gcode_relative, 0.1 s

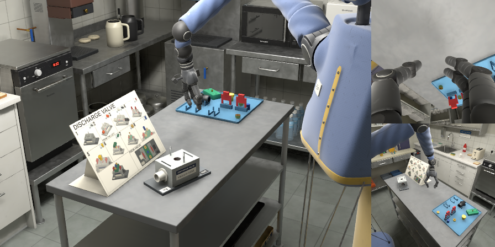R 465 -735 149, -20 -2 -98, 26 -97 -3, 51, tips 0 -38 177, 15 36 178, -15 36 179. Base. Camera 775 1456 1025, -11 -91 -40, -99 13 -2

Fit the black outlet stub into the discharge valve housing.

G91 G1 X-3.9 Y-23.8 Z-3.2 A-0.2 B0.0 C-2.1 S51.5
